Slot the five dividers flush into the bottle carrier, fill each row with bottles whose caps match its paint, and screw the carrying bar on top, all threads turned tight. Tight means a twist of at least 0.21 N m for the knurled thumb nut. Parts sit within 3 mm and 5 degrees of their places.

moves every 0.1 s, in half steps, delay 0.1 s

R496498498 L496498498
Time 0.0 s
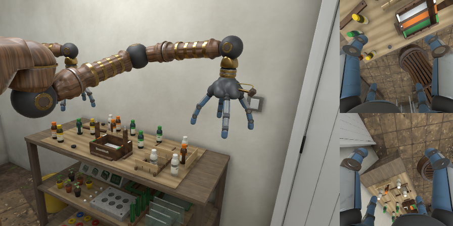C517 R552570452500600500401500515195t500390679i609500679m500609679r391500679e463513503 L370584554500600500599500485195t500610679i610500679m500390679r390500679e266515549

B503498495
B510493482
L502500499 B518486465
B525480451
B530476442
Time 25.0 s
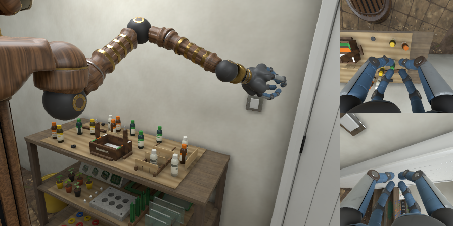C517 R615538483589525539546459421022t500479679i520500679m500520679r480500679e466486503 L330589590500600500405500469027t500523679i523500679m500476679r477500679e240563563

R461550502496470526500e533546510
R457548497498470525500e539554509
R454546494498472525500e538558507
R467532495499480518500e528544505
R487514495e515522500
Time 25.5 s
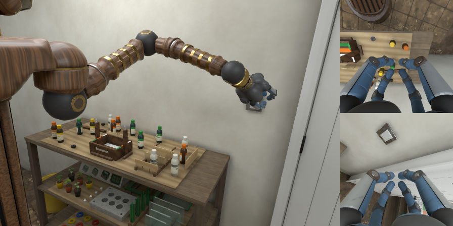C517 R603552484569545557572470437022t500479679i520500679m500520679r480500679e474499506 L330589590500600500405500469027t500523679i523500679m500476679r477500679e240563563

R497502497501496502500
R497498499
hold
hold
hold
R500500500
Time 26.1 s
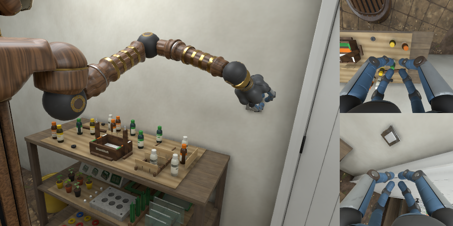C517 R602552484566546559574472439022t500479679i520500679m500520679r480500679e476501505 L330589590500600500405500469027t500523679i523500679m500476679r477500679e240563563

hold
hold
hold
R500498496e503526512
Re508558523
Re509572525
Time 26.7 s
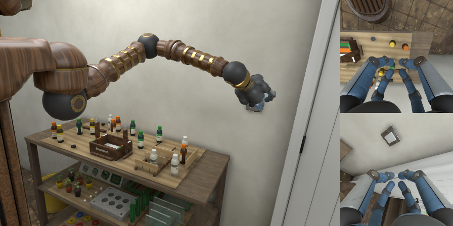C517 R602552484566546559574472439022t500479679i520500679m500520679r480500679e476503506 L330589590500600500405500469027t500523679i523500679m500476679r477500679e240563563

Re510580522
Re511582519
Re511580515
Re511580510
Re513582505
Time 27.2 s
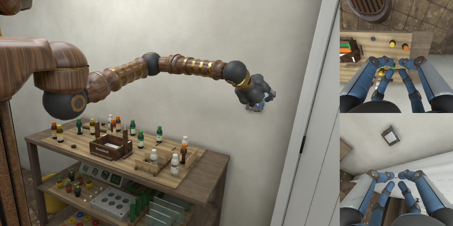C517 R602552484566547559574472439022t500479679i520500679m500520679r480500679e479524512 L330589590500600500405500469027t500523679i523500679m500476679r477500679e240563563

Re513578501
Re515580495
Re515578494 Le503500503
Re513574490
Re515574485
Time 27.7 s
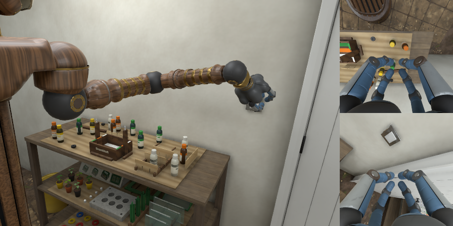C517 R602552484566547559574472439022t500479679i520500679m500520679r480500679e483545511 L330589590500600500405500469027t500523679i523500679m500476679r477500679e240563563

Re517572479
Re514570478
Re512570477
Re514568472
Re515564469
